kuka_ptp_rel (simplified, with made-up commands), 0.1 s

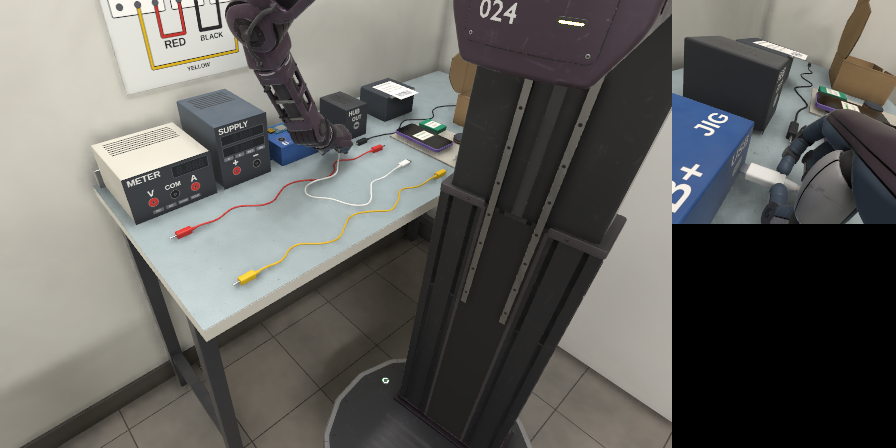R joints 2 61 -122 66 80 -30 -132, -197 -499 799, -29 -40 -87, -95 23 21, 3, tips 15 27 90, 17 48 92, 6 38 53, -8 36 47, -19 35 43. Torso joints 828. Base. Camera 528 128 1322, -60 -50 -62, -65 76 2

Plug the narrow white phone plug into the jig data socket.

PTP_REL {A1 -0.17, A2 0.22, A3 -0.01, A4 0.00, A5 -0.30, A6 0.56, A7 -0.17}
GRIP(0.0)
